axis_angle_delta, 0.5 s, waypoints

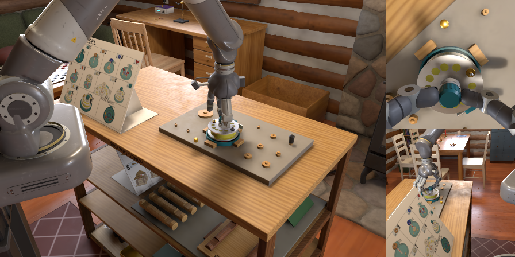R 598 148 84, 0 0 -100, 29 96 0, 26, tips 0 -27 158, 30 102 173, 0 22 160, -30 105 171. Base. Camera 159 -704 629, 31 80 -51, 93 -38 -2

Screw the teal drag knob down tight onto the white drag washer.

position: 0.1 -0.2 0.0; rotation: 0.00 0.00 -1.00 63.2; gripper: 1.1; thumb: 0.0 0.3 -0.1; index: 0.0 -0.1 0.0; middle: 0.0 -0.5 -0.2; ring: 0.0 -0.4 0.2
base: 0.0 0.0 0.0
